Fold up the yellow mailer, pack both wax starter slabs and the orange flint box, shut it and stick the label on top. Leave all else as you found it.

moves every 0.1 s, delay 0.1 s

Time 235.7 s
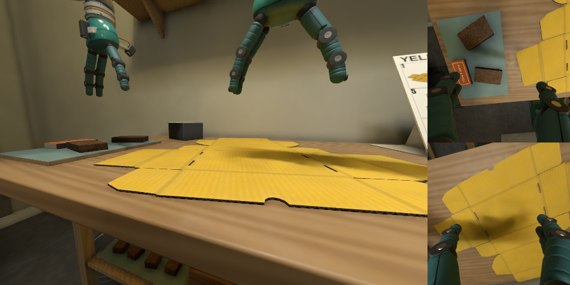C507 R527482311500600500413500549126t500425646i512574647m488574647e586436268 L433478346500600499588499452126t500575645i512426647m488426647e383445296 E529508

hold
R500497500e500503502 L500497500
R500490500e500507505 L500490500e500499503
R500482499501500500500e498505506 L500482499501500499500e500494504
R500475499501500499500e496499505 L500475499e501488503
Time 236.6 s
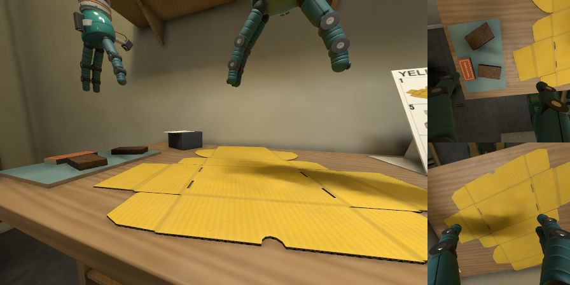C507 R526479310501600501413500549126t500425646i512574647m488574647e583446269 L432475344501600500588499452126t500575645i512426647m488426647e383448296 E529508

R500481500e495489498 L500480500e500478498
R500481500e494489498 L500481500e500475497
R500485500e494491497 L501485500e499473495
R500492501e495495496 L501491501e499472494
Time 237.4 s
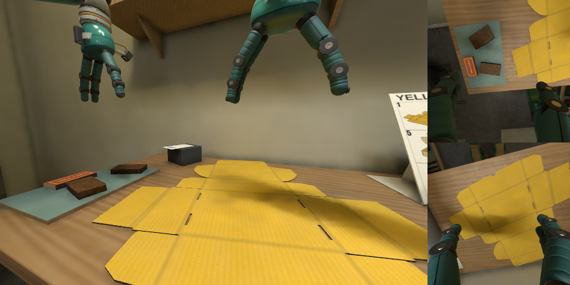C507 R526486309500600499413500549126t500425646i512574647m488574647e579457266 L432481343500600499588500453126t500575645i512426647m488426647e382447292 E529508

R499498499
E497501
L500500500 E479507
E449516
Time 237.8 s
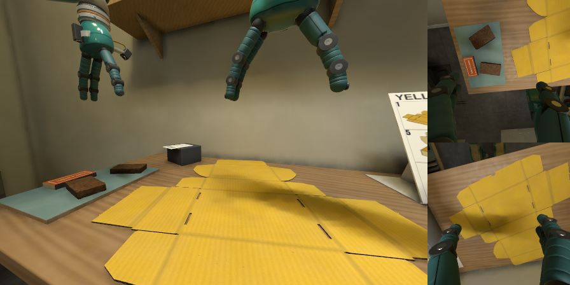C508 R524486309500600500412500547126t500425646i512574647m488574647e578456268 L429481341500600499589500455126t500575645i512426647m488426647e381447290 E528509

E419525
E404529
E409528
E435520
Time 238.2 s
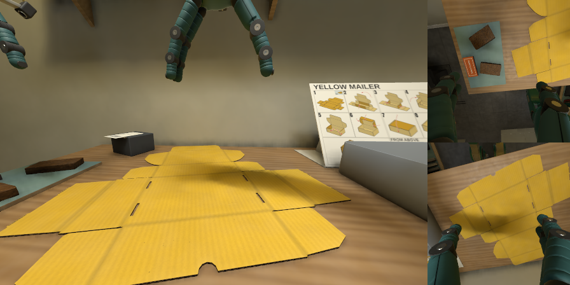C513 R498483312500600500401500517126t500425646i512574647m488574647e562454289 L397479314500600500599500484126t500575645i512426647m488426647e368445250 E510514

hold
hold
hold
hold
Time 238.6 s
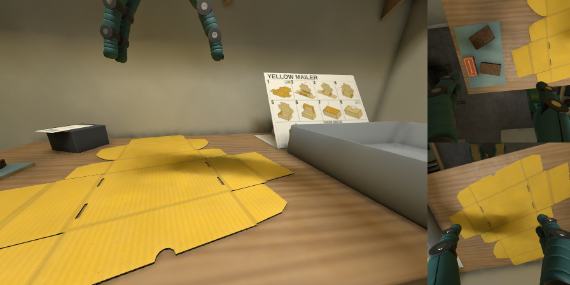C516 R483482310500600500400500500126t500425646i512574647m488574647e551453299 L384478294500600500600500502126t500575645i512426647m488426647e366444226 E500517

hold
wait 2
B495501503
B482504511
B467508521
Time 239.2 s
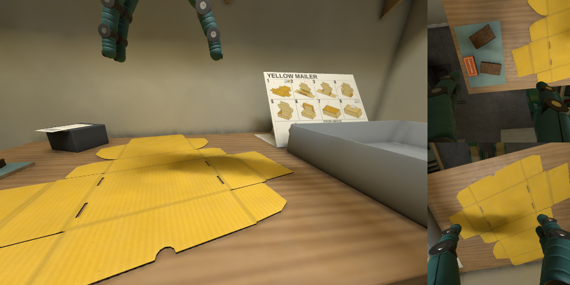C516 R483482310500600499400500500126t500425646i512574647m488574647e550453298 L384478295500600499600500502126t500575645i512426647m488426647e365444225 E500517

B454511529
B446512534
B445512534
B450511531
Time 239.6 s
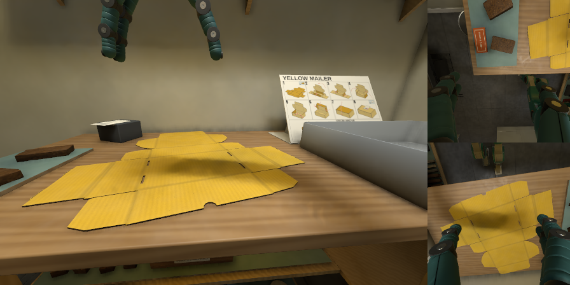C516 R483482310500600500400500500126t500425646i512574647m488574647e551453299 L384478294501600500600499502126t500575645i512426647m488426647e366444227 E500517

B461509525
B474506517
B489502508
hold
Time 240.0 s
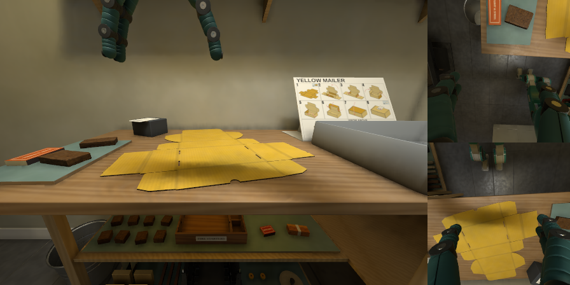C516 R483482310500600500400500500126t500425646i512574647m488574647e551453300 L384478294501600500600499502126t500575645i512426647m488426647e366444228 E500517

hold
hold
hold
hold
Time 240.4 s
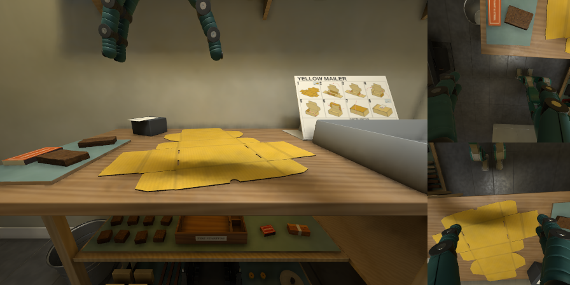C516 R483482310500600500400500500126t500425646i512574647m488574647e551453299 L384478294500600500600500502126t500575645i512426647m488426647e366444226 E500517

hold
hold
hold
hold
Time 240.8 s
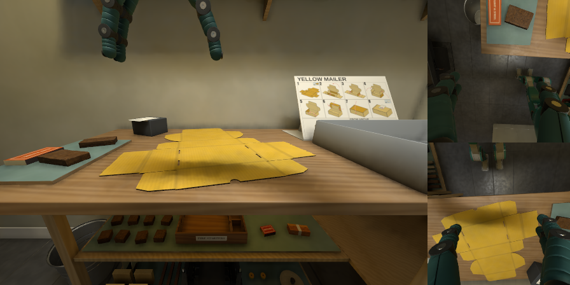C516 R483482310500600500400500500126t500425646i512574647m488574647e551453299 L384478294500600500600500502126t500575645i512426647m488426647e366444226 E500517

hold
hold
L499501501500499499500
L497503501501498499500
L496505502501497498500
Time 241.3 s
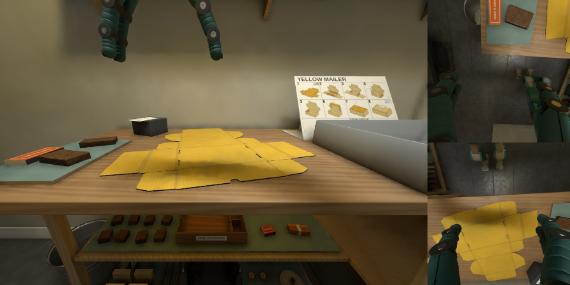C516 R483482310500600500400500500126t500425646i512574647m488574647e551453299 L384478295501600500600499503126t500575645i512426647m488426647e365445226 E500517

L495506503501496497500
L494507504502495496500
L494509505502495495500e496512499
L493512506502494495500e496513500
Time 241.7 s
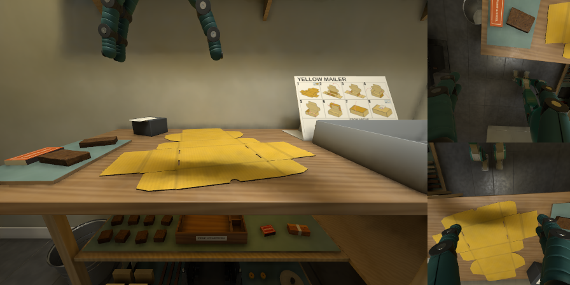C516 R483482310500600500400500500126t500425646i512574647m488574647e551453299 L382480296505600502600495508126t500575645i512426647m488426647e365446225 E500517

L493514508502493494500e496514501
L494516509502493493500e496515501
L496518511502493493500e496518502
L497521513502493493500e496521504
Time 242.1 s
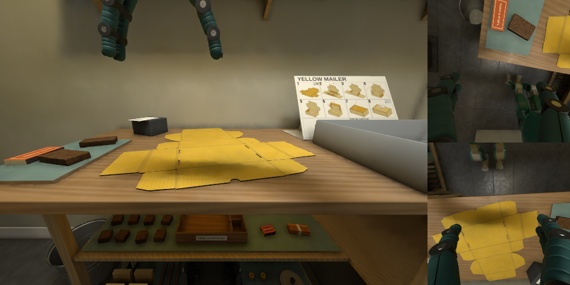C516 R483482310500600500400500500126t500425646i512574647m488574647e550453299 L379487300515599506597484519126t500575645i512426647m488426647e363454226 E500517

L499522515502493492500e497521507
L503525518502493491500e498521509
L507527520501493491500e499523512
Re499500500 L510527522501494491500e501524515
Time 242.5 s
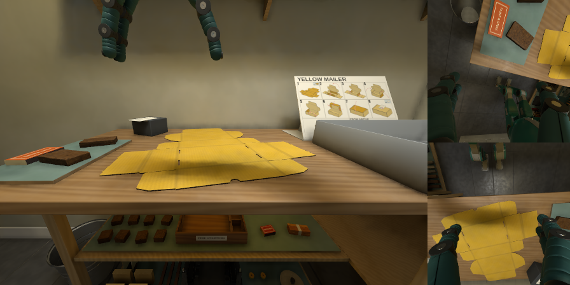C516 R483482310500600500400500500126t500425646i512574647m488574647e551453299 L379496305524596510593474527126t500575645i512426647m488426647e362461228 E500517

L514528525501495491500
L520527528500496492500
L525528529499497492500e507520525
L530526531500498493500e509517527
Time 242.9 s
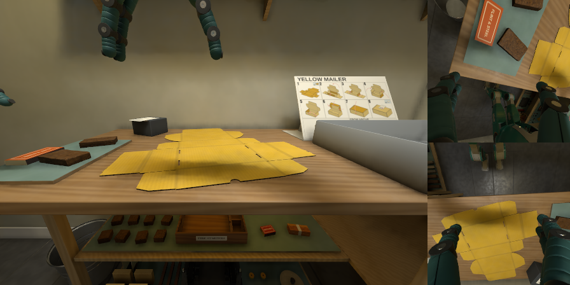C516 R483482310500600500400500500126t500425646i512574647m488574647e550453299 L385508316536593512586462534126t500575645i512426647m488426647e363471236 E500517

L534524531500498494500e510512527
L538523531499499495500e513511530
L541519531499500497500e515508531
L544516530500501498500e518506535
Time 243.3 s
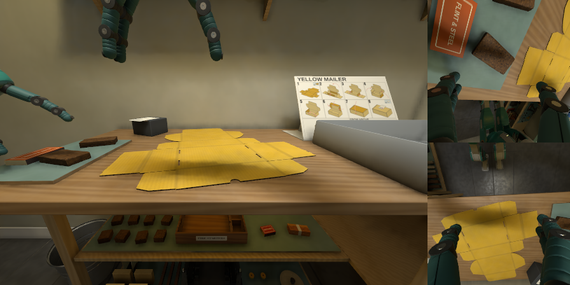C516 R483482310500600500400500500126t500425646i512574647m488574647e550453299 L400519329544589512581455537126t500575645i512426647m488426647e368477249 E500517

L546514529500502499500e519500533
L546511528500503501500e522496535
L546510526501503502500e523494533
L544505525502503503500e523490530
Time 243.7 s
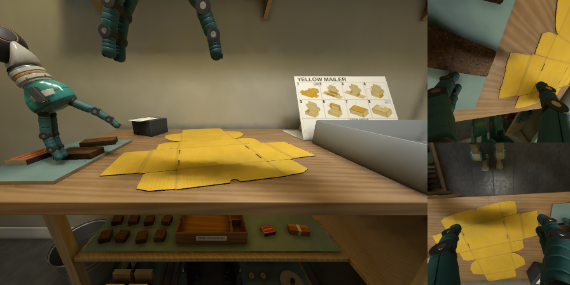C516 R483482310500600500400500500126t500425646i512574647m488574647e550453299 L422526344545589509582455534126t500575645i512425646m488426647e379477268 E500517

L541502523502503505500e525486529
L538500521503503506500e525485527
L535496520504503507500e525482524
L531496518504502508500e524481521
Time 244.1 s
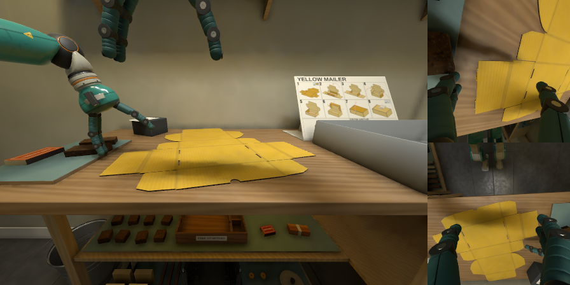C516 R483482310500600500400500500126t500425646i512574647m488574647e550453299 L437527353540591510586459530126t500575645i512426646m488426647e387473277 E500517

L527493517505502508500e524479519
L524492516505502508500e523479515
L520490516506502507500e522478513
L516491515506501507500e520479511
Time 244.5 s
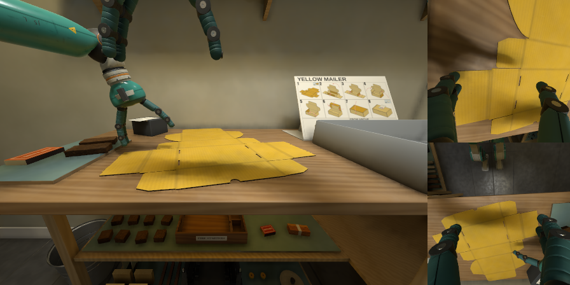C516 R483482310500600500400500500126t500425646i512574647m488574647e550453299 L449524361529595514592468524126t500575645i512426646m488426647e398464286 E500517

L513489514506501507500e519480509
L511489512505501507500e517481506
L509488511505500506500e515483505
L507490509505500506500e513488505
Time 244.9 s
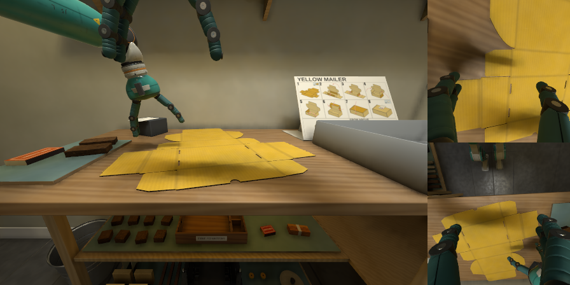C516 R483482310500600500400500500126t500425646i512574647m488574647e550453299 L455520367520596522595476520126t500575645i512426646m488426647e406455290 E500517

L505490509504500505500e511488502
L503492506503500503500e509489502
L502495504502500502500e506492501
L502496503502501501500
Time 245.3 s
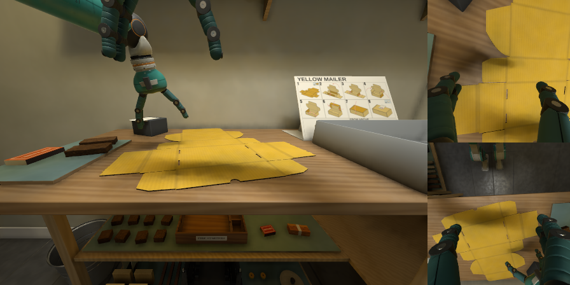C516 R483482310500600500400500500126t500425646i512574647m488574647e550453299 L457515371512595528597482519126t500575645i512426646m488426647e412449291 E500517

hold
hold
hold
R508505510501499501500e513494500
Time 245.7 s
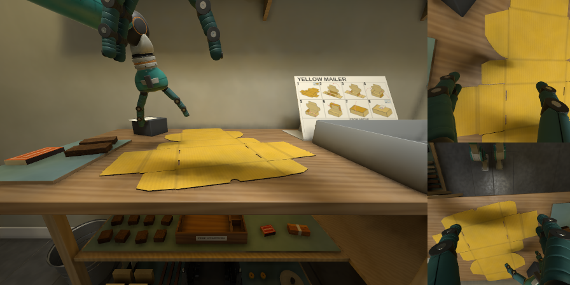C516 R483482310500600500400500500126t500425646i512574647m488574647e550453299 L457515372512595529597482518126t500575645i512426646m488426647e412449292 E500517

R517511522502498502500e526489500
R527516535503498503500e535487499 L500500500
R534521543504497503500e538497499
R538522548505496504500e537508499
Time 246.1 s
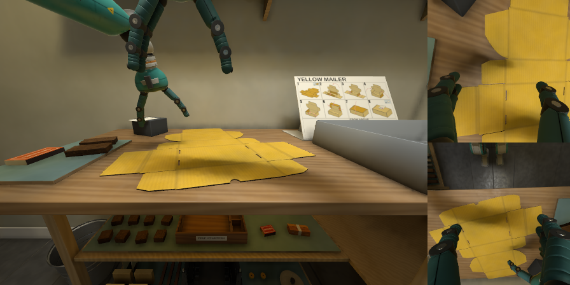C516 R489486319498600502400498498126t500425646i512574647m488574647e560449299 L457515372512595529597482518126t500575645i512426646m488426647e412449292 E500517

R539524549505496504500e533515499
R539523550505496504500
R538524550505496504500
R538523550505496504500
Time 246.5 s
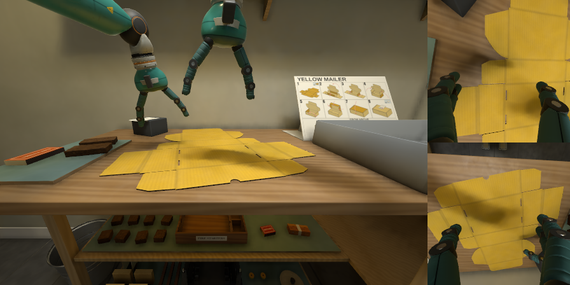C516 R506496340491599509401492491126t500425646i512574647m488574647e574454299 L457515372512595529597482518126t500575645i512426646m488426647e412449291 E500517

R539523549505496504500
R539523549506496504500
R538524550506497504500
R537523549506497504500
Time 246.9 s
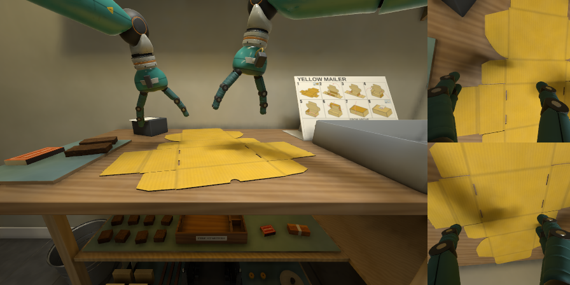C516 R524508365484597516402486484126t500425646i512574647m488574647e580464298 L457515372512595529597482518126t500575645i512426646m488426647e412449291 E500517

R535522546505496503500
R528517536504497502500
R518512526504498502500
R508505514
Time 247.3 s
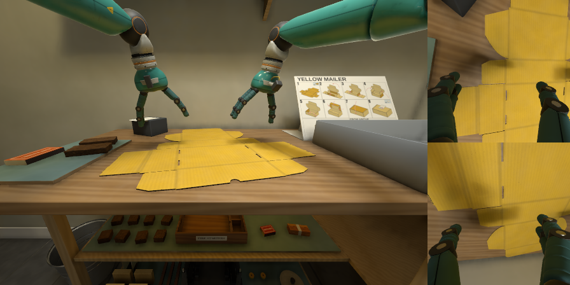C516 R537516381479596520404483479126t500425646i512574647m488574647e575467299 L457515372512595529597482518126t500575645i512426646m488426647e412449291 E500517

R502501505
R499499501
hold
R500502500 L500502500
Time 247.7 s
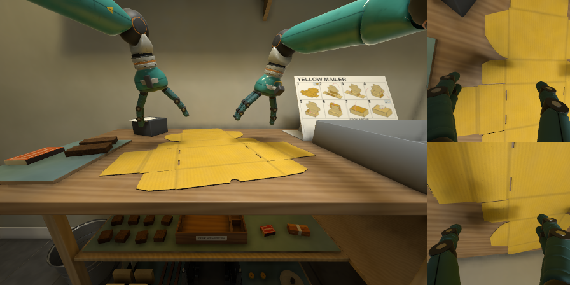C516 R539517385478595522404483477126t500425646i512574647m488574647e571467300 L457515372512595529597482518126t500575645i512426646m488426647e412449291 E500517

R500511501 L500512498500499501500
R499521501500499500500 L500523496
R499529501 L500532496500499500500
R501531501 L499533497
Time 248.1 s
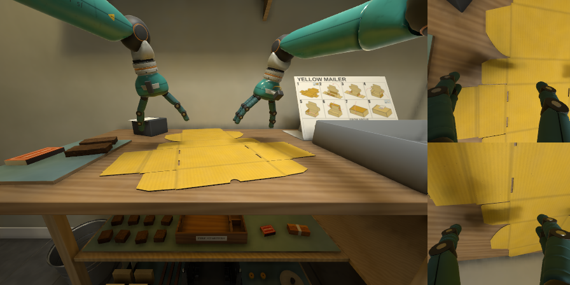C516 R539524385478595522404483477126t500425646i512574647m488574647e570471300 L457521370511595529597483519126t500575645i512426646m488426647e411452292 E500517

R500526500 L500529497
R500520500 L500521498
R500514500 L500515499
R501511498 L500512499
